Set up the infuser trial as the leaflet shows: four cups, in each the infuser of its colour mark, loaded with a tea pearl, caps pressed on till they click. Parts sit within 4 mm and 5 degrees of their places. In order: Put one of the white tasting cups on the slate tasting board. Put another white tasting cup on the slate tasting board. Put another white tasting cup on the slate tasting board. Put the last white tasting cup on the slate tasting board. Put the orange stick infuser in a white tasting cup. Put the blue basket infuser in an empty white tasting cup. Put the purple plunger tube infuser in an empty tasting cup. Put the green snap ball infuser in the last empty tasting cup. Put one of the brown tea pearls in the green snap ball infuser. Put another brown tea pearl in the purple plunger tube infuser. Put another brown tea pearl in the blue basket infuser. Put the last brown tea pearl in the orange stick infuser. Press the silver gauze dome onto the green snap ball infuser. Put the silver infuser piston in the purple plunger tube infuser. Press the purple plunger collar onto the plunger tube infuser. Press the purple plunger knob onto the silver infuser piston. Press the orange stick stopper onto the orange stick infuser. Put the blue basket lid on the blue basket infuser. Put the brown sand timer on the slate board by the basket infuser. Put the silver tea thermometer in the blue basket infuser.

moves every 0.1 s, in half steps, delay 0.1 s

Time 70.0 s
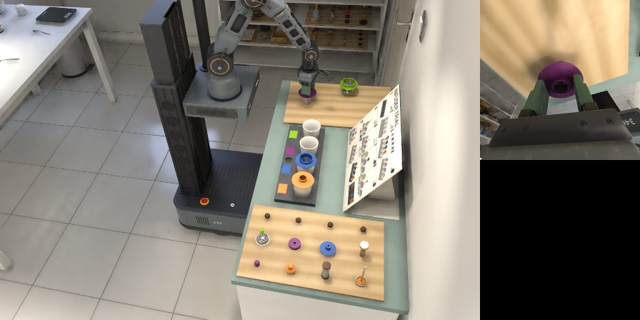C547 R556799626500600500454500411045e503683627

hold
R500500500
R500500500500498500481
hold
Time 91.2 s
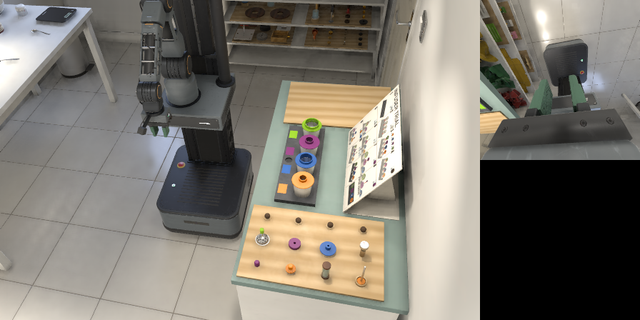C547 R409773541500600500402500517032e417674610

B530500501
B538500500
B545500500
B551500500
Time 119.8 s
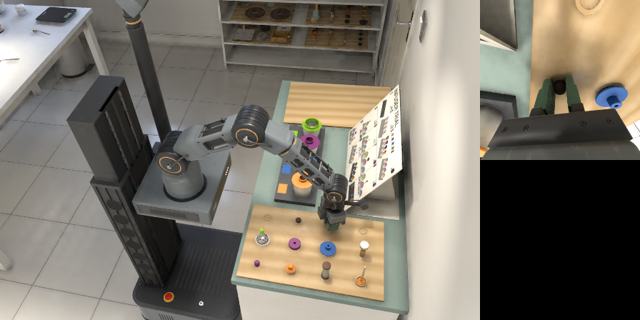C547 R559814459500600500521500402019e497710477

hold
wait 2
R498474504
R497446512
R492428532
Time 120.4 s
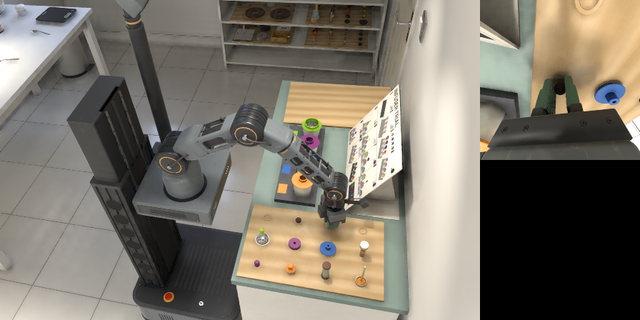C547 R559812459500600500521500402019e496709477

R489426554
R483438576
R480452588
R478464596
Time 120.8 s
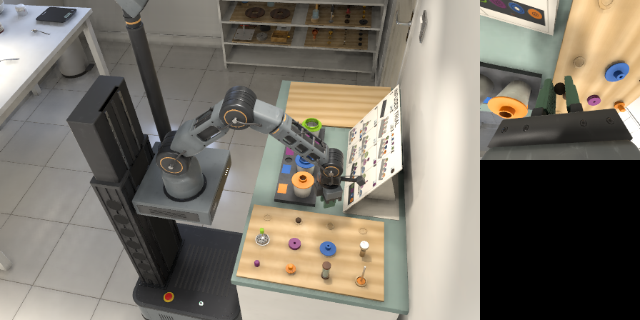C547 R556796472500600500521500402019e489698484

R477472599
R476476601
R476478601
R476478601
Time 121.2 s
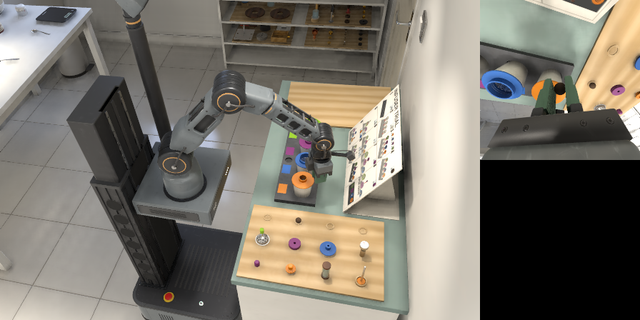C547 R550790494500600499521499402019e482691494

R478480597
R481486590
R481496579
R488512556
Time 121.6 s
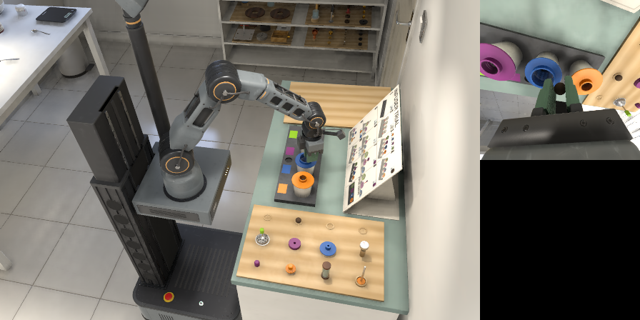C547 R546786513500600499521499402019e478688502

R494524532
R498520514
hold
hold
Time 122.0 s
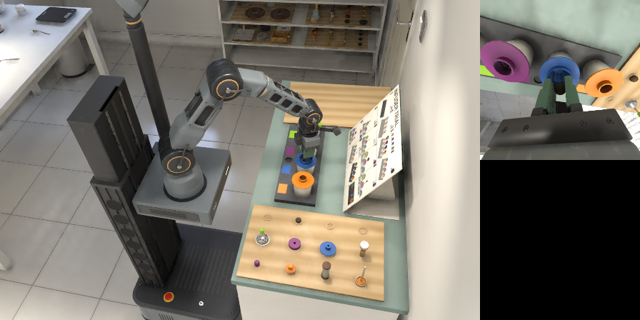C547 R544790521500600499521500402019e479689506

hold
hold
R497512501
R497522501
R497522501
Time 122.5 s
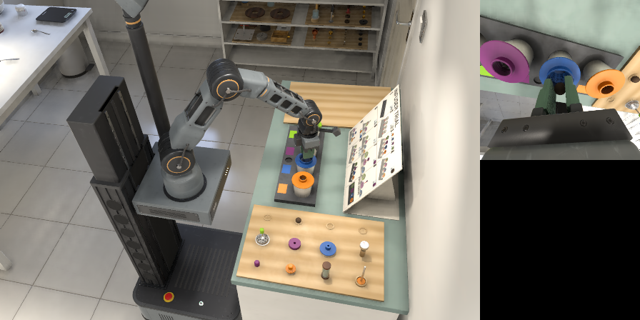C547 R544791521500600500521500402019e479689506

R498516499
R500510500
hold
hold
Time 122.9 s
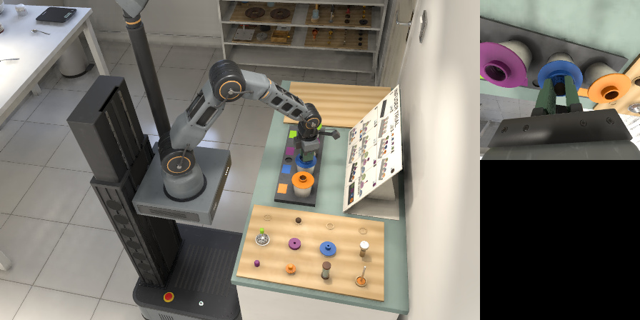C547 R544794521500600500521500402019e480691506

hold
R498498499500500500509
hold
R500500500
hold
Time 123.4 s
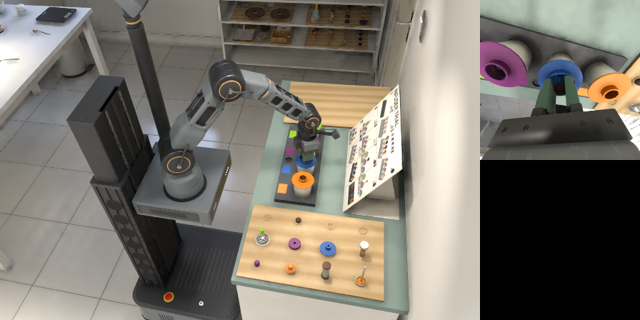C547 R544794521500600500521500402019e480691506

hold
hold
R498488495
R496468485
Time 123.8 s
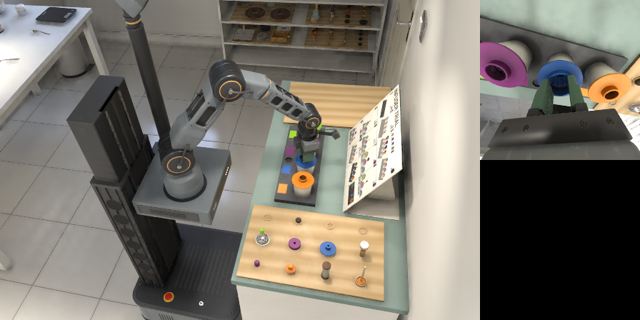C547 R544794521500600500521500402028e480691506

R491464461501502498504
R485478432500506500500
R480492414500510500500
R478498409500512500500
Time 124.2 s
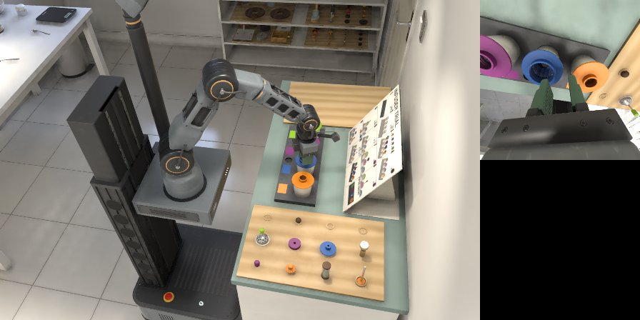C547 R541788510500600500518500402032e476687502

R477500406500512500500
R478502404500512500500
R477508406499514502500
R478512409497514501500
